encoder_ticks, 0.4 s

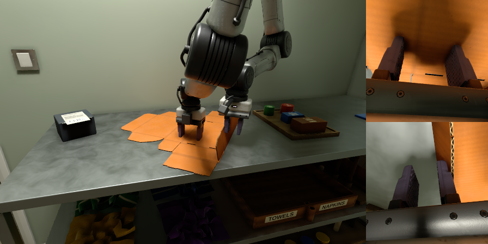R joints -18 11 -61 99 -11 -81 -18, 78 8 65, 0 0 -100, 99 -16 0, 29. L joints 13 9 -77 78 15 -72 -27, 231 -19 15, 0 0 -100, -99 17 0, 60. Torso joints 700. Base. Camera 91 675 347, 22 -90 -37, -97 -24 0
1844,2171,1352,3174,1927,1127,1846,29,2195,2153,1169,2935,2222,1224,1737,60,700,0,0,2048

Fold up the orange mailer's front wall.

1886,2160,1375,3106,1964,1169,1826,30,2192,2151,1168,2919,2220,1237,1738,60,699,0,0,2048
